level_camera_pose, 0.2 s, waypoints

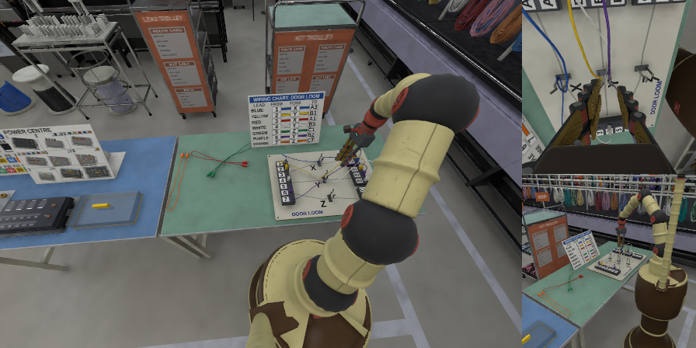R 380 719 533, -23 96 -15, 7 -13 -99, 26. Base. Head -13 57. Camera 897, -1 84 54, 100 1 0
R595680383477596485507487401026 B500500500 E500500

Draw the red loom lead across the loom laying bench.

R594679383478596485507487401026 B506542499
